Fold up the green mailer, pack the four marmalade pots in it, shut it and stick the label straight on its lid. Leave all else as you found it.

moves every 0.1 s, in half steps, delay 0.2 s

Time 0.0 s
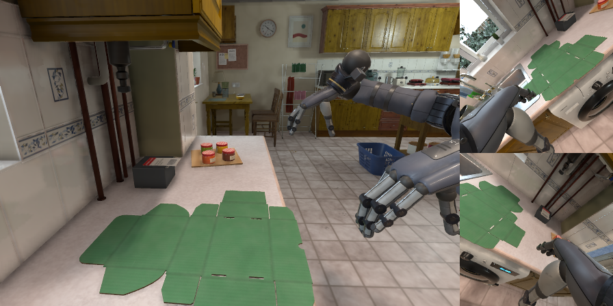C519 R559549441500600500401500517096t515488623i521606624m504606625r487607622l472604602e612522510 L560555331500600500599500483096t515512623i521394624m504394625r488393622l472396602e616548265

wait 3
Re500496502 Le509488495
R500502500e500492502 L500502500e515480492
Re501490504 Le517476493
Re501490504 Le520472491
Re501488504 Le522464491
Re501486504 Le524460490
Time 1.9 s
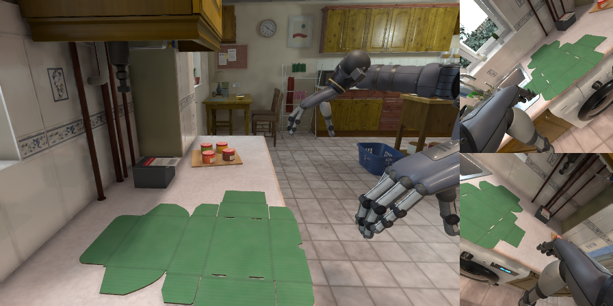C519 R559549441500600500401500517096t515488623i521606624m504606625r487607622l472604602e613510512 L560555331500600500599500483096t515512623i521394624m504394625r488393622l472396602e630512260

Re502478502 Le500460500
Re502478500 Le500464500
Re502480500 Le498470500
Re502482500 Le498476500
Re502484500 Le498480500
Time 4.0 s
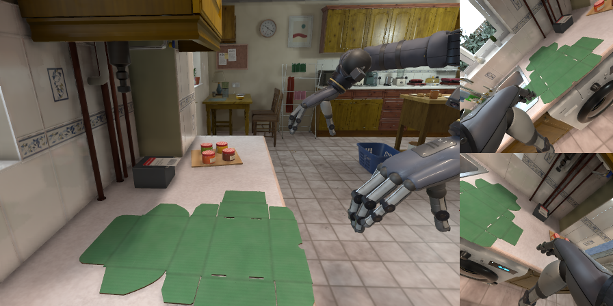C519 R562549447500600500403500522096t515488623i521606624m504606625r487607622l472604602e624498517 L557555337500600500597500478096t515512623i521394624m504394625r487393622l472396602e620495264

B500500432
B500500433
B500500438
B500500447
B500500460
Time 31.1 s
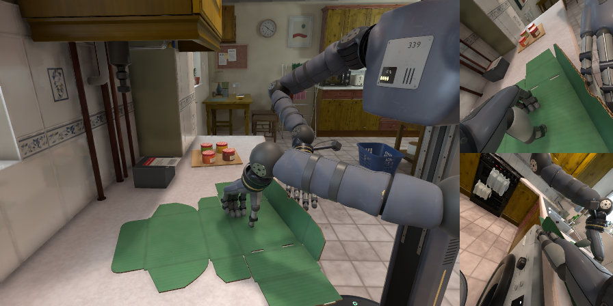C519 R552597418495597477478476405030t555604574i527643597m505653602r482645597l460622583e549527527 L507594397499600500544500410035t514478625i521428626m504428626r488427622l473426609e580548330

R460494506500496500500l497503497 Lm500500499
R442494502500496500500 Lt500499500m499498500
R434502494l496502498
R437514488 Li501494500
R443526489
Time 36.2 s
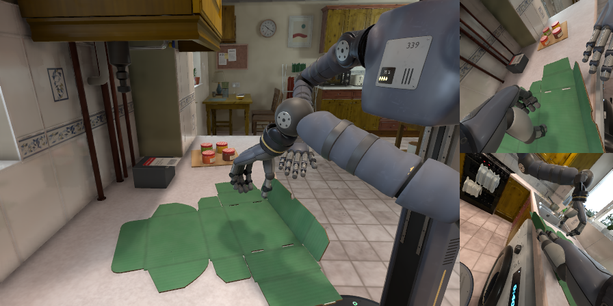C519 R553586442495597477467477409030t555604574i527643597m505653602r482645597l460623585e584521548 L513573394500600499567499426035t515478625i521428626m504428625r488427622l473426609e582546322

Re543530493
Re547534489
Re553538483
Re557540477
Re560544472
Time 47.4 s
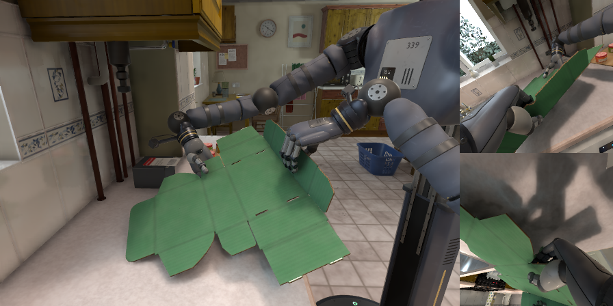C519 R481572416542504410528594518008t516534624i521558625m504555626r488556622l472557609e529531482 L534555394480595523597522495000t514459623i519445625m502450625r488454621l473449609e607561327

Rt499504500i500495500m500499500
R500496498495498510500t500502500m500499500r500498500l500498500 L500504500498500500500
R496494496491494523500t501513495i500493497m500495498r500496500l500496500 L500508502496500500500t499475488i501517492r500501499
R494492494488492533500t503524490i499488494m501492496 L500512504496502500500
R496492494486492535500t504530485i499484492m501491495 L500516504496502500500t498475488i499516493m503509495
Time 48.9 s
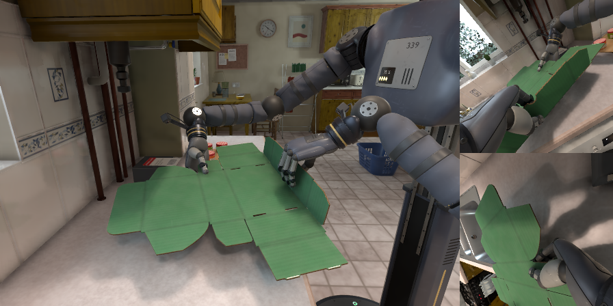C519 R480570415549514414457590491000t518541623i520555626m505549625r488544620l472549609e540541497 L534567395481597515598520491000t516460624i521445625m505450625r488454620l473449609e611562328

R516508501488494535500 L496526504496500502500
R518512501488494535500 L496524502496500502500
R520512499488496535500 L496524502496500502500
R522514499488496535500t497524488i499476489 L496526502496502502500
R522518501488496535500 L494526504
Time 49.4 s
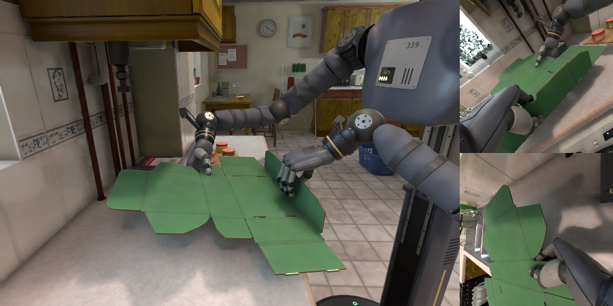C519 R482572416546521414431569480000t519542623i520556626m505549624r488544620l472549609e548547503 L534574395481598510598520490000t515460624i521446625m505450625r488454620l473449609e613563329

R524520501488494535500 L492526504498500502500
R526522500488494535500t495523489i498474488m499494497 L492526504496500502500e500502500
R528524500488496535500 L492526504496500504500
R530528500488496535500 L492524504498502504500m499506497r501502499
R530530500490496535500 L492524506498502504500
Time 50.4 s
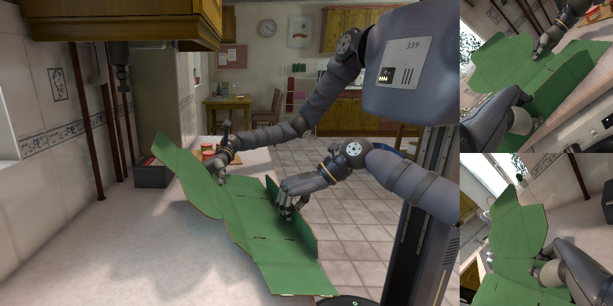C519 R489582419531529409405506470000t519543623i521557627m504549624r488544620l472549609e570561503 L533592396481598503597519488000t514461624i520446624m504451625r488454620l473449609e617564330

R504508492 L492524502
hold
hold
R512506495500500496500t493523488i498475488
R518506497500502496500 L492522504500502502500
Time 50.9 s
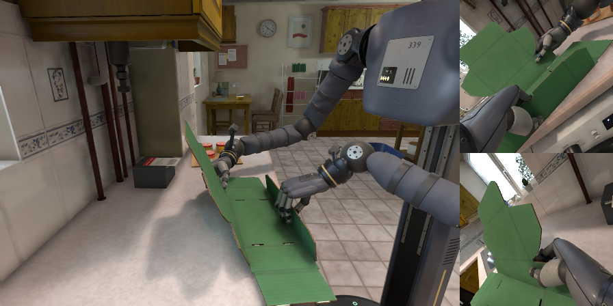C519 R491583419529529409405502470000t518542623i521556626m505549625r488544620l472549609e571561502 L534592396480598503597520488000t515460623i520446624m504451625r488453620l473449609e618564330

R522508499500504498500r501498499
R522508501500506498500t497518492i498483492m500495498r501497499 L494522504500500502500
R520510501t498507497i499495498m500498499r501498499
R516512503t501501500i499503501m500500499r500498499l500501500 L494522504498500502500
R514512507t500500499i498505501m500501500r500499499l500503500
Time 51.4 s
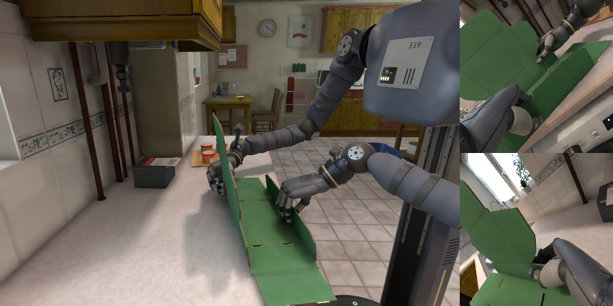C519 R494583420525530408403502475000t517539624i524552625m504551625r487549622l472549609e577562505 L534592396478598503597522487000t515460623i520446624m504451625r488453620l473449609e619564330

R511510513t500499499i500505500m500501499r501498498l499503500 L494522504500500502500
R511510517t500497500i499505500m501502499r501498497l500503500
R509510521t499488501i499512500m501512500r501513497l501519500 L494522504500500502500
R509510523t498480501i499518500m501525500r501522496l502528499
R509510523t498474500i500523499m500528497r502527496l502530499 L494522504500500502500
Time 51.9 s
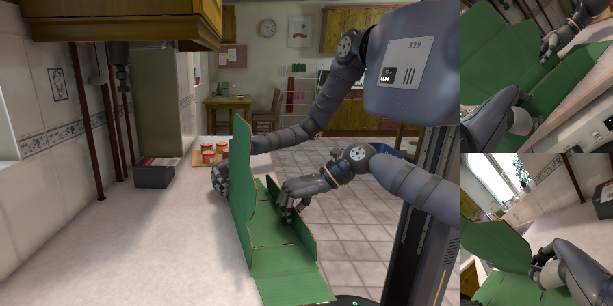C519 R497584423525529408403502474008t517536624i522559626m505558627r486557624l472554609e580562507 L534592396476597502596524487000t515460623i520446624m504451625r488453620l473449609e620564330

R507510520500496496500t499472500i499521499m500528495r503529497l500522499
R507508520500492498500t499472499i499529496m499524497r501522500l499522495
R505506520502492500500t500475497i498525496m499521499r500524500l499518493 L492522504498500500500
R505504520506492500500t500477493i499532486m499520496r499524495l500519489 L494522504498500502500
R505504520510490503500t501478490i499531479m500518492r499524490l499521484
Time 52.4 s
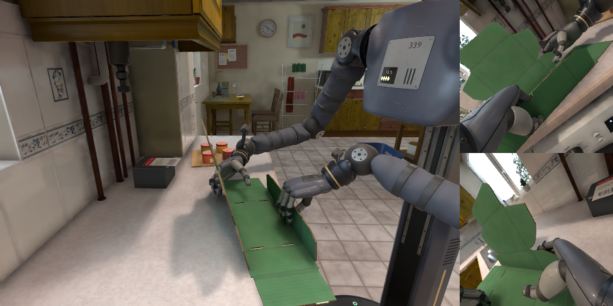C519 R501585428529530409404503471089t515497624i521602624m505599623r488597620l472596606e582561510 L534592396474597502596526487000t515460623i520446624m504450625r488453620l473449609e620564330

R505504520510490507500t499478486i500529472m500522485r500519487l497522481
R503504518509490509500t499484488i500520476 L492522504
R505506518510492507500i501503492r500508493
R503504514508492506500t500495495i501490508m500503497l499502497
R503502510508492508500t500499498i501488512
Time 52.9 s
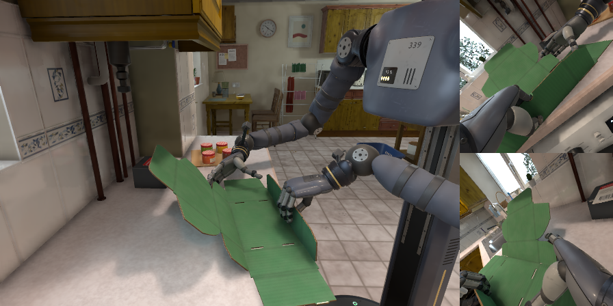C519 R503586433535539415407501463096t515467610i520643594m504629609r488627607l470624585e581558515 L534592396473596501595527487000t515460623i520446624m504450625r488453620l473449609e621564330

R504502508509492509500i501491509
R504504508509490509500i500495505
R504504508509490509500i499496504m501499501
R504504508510492507500m501497502
R506504508510492507500i498496503
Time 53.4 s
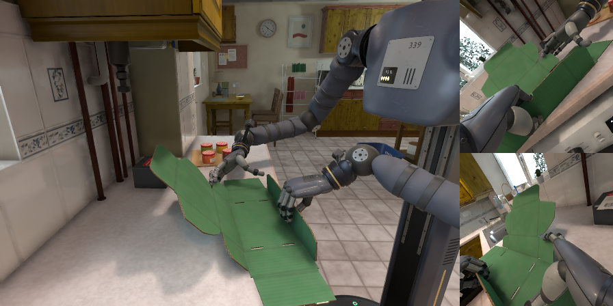C519 R506586436538549421411496455096t515464606i522632605m503633606r488631604l470623586e580556518 L534592396473596501595527487000t515460623i520446624m504450625r488453620l473449609e621564330

R506506508510492507500i498495503m502496502e497488518
R508508506510492507500m502496502e497488516
R508510506510490507500i497494504m502495502
R510512505510490507500i496493505m501495503
R510514503510492507500i495492505m501494503
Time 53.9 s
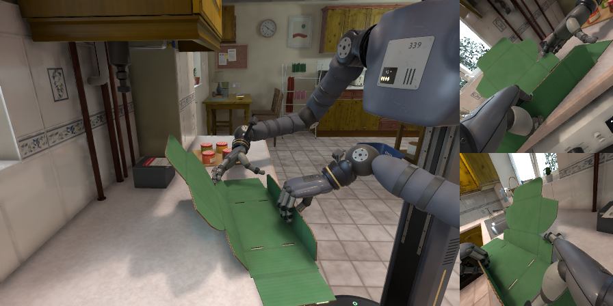C519 R508586438538559429414493449096t515464606i523633605m504633607r488631604l470623586e579553522 L534592396473596501595527487000t515460623i520446624m504450625r488453620l473449609e621564330

R512516503506494504500i495490506
R512520501504496500500m501494503
R512522501502498498500i494488507m501493503
R514522501i493487508
R514524499502496494500m501492504
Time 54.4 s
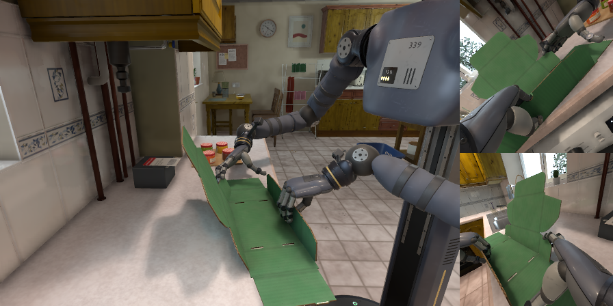C519 R510587439534565432417487445096t515464606i524634604m504633607r488631604l470623586e582553523 L534592396473596501595527487000t515460623i520446624m504450625r488453620l473449609e621564330

R514526499i491485509
R516526499i491484509
R514526499i490483510m501492504
R510526499i489482510m501491504
Ri489481511
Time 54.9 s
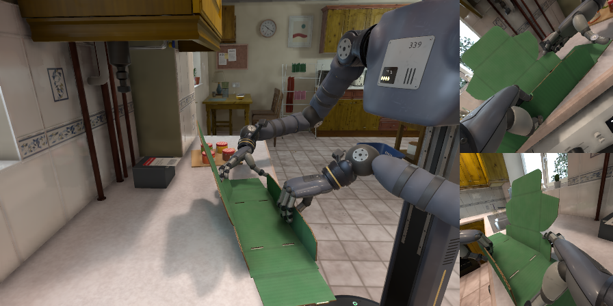C519 R512588439532565431418483446096t515464606i526634604m504632607r488631604l470623586e585554523 L534592396473596501595527487000t515460623i520446624m504450625r488453620l473449609e621564330

Ri488480511
Ri488479511m501491504
R504522498i487479511m501491504
R502506498499500480500i487478511
R498490500492502471500i486478511
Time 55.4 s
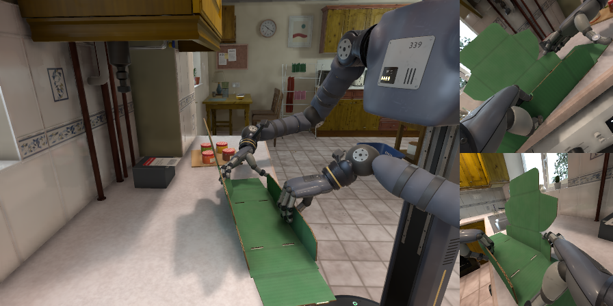C519 R513587439532565431418482446096t515464606i526633605m504630608r488631604l470623586e585554523 L534592396473596501595527487000t515460623i520446624m504450625r488453620l473449609e621564330

R492488500490502465500i486481509
R490492501492502461500i487487505m503499501
R490498501494502460500i489492502m503501500
R490498501492502459500i490496501m502502500
R492498502492502459500i490499499m502503499
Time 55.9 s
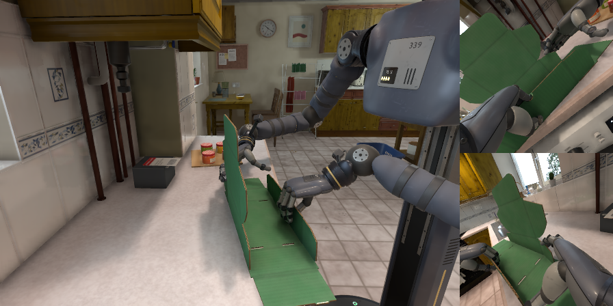C519 R513582439542549424414495449096t515464606i519619614m504624611r488631604l470623586e582553523 L534592396473596501595527487000t515460623i520446624m504450625r488453620l473449609e621564330

R492498502492504461500i491501498m501503499
R492498502492504461500i492502497m501503499
R492498500492504461500i493503497m500502499
R492496500492502461500i493504497
R492496500490502461500i494504496
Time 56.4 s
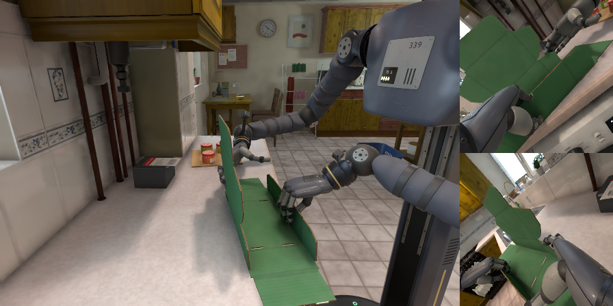C519 R512577438552527419415516450096t515464606i517622611m505630609r488631604l470623586e579553522 L534592396473596501595527487000t515460623i520446624m504450625r488453620l473449609e621564330

R492496500490504461500i495504496m499498501
R494498500492502465500i495505496
R498512500501498488500i496506496m499496502
R500530498509496511500i496506496
R502540498513494519500i497506495m498495503
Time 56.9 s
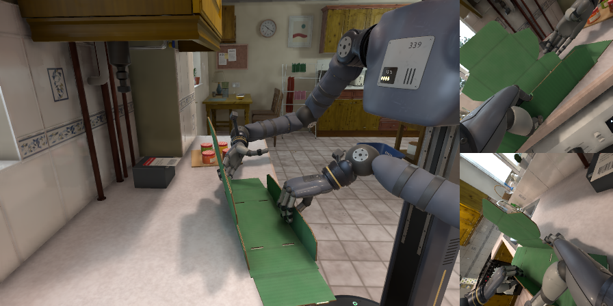C519 R511573438555506417420534450096t515464606i518626609m505633607r488631604l470623585e577553521 L534592396473596501595527487000t515460623i520446624m504450625r488453620l473449609e621564330

R504542498513494517500i495506495m497494503
R504534498512496507500m497493504
R502524498506496496500i490503497m497492504
Ri489501499
Ri488500499m497491505
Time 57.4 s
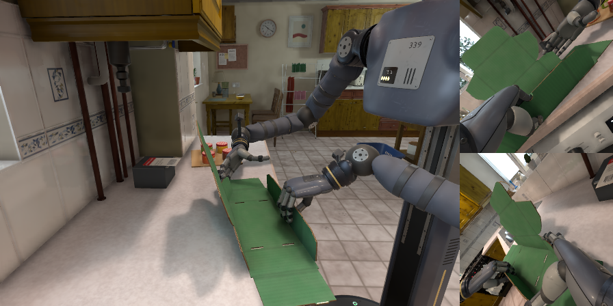C519 R512578438554523419416521450096t515464606i525632605m505634606r488631604l470624585e578554520 L534592396473596501595527487000t515460623i520446624m504450625r488453620l473449609e621564330

R500516498505498486500i488500500m497491505
R496510496507498476500i487499500m497490506
R492504496508496466500i486499500
R490502495508496460500i486499499m497490505
R488502495509498458500i485500498m497490505
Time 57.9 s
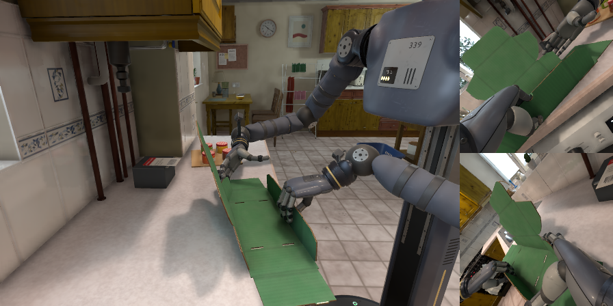C519 R511577438555520419417526450096t515464606i525631607m504632607r488631604l470624585e575553521 L534592396473596501595527487000t515460623i520446624m504450625r488453620l473449609e621564330

R490502495509496458500
R490500497509496458500i485502497m498491504
R490500497509496458500i485502496
R484488497506498466500i501500500m501497502e468482500 L492522504
R488492499503498478500i505500500m501498501
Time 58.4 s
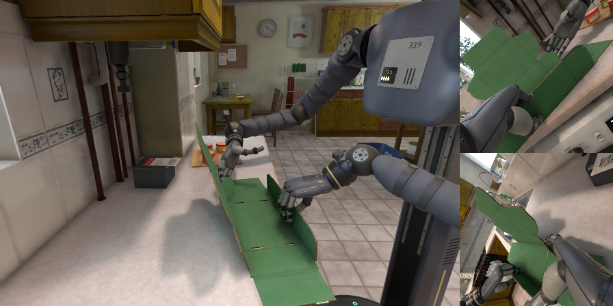C519 R509574437560507420429551451096t515464606i512630606m501625610r487631604l470624585e568549521 L534592396473596501595527487000t515460623i520446624m504450625r488453620l473449609e621564330

Ri506500501m502499501
Rm502500500
Ri505500501m502500500
Ri503500500m502501499
hold
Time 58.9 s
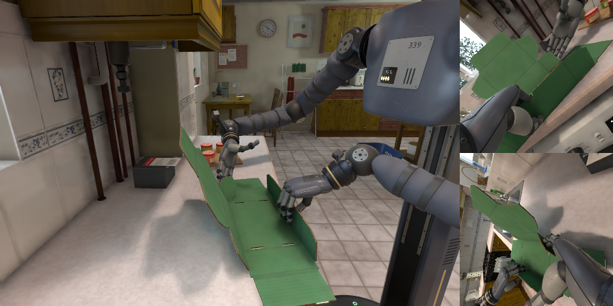C519 R507572437561502421437561452096t515464606i518630607m503627610r487631604l469624585e565548521 L534592396473596501595527487000t515460623i520446624m504450625r488453620l473449609e621564330

Ri501500500m500501500
hold
Rm500501500
hold
R500508500502500506500i501498501
